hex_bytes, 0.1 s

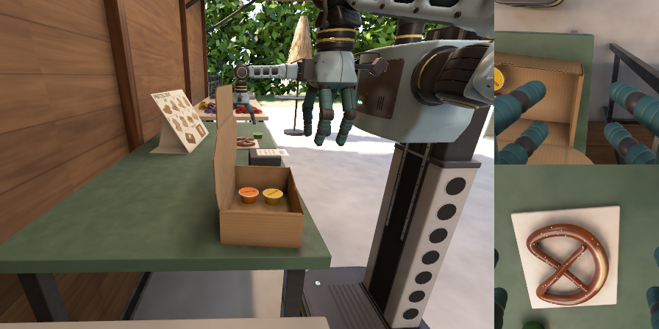R -29 204 1154, 0 100 0, -100 0 3, 112, tips 18 -66 131, 19 66 131, -19 66 131, -19 -66 131. L 140 95 421, 0 100 0, 6 0 -100, 46, tips 19 32 131, 19 -31 131, -19 -31 131, -19 31 131. Base. Camera 1122, 0 35 94, 100 -1 0

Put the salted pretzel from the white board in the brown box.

7657F98B18018007F200080080080080080080080080080080080080080080080080080080096C800800800800800800800800800800800800800800800
